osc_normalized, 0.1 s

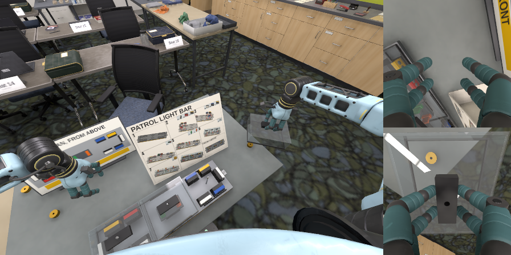R 490 -451 996, 0 0 -100, 93 -38 0, 24, tips 19 -20 130, 19 20 130, -19 20 130, -19 -20 130. L 331 319 1001, 0 0 -100, 100 -1 0, 42, tips 19 29 131, 19 -29 131, -19 -30 131, -19 30 131. Base. Camera 126 -12 1530, 60 -9 -79, -15 -99 0

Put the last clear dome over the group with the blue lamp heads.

[0.000, 0.000, 0.000, 0.000, 0.000, 0.000, 0.84, 0.000, 0.000, 0.000, 0.000, 0.000, 0.000, 0.000, 0.000, 0.000, 0.000, 0.000, 0.000, 0.000, 0.000, 0.000, 0.000, 0.000, 0.000, 0.24, 0.000, 0.000, 0.000, 0.000, 0.000, 0.000, 0.000, 0.000, 0.000, 0.000, 0.000, 0.000, -0.013, 0.092, -0.078]
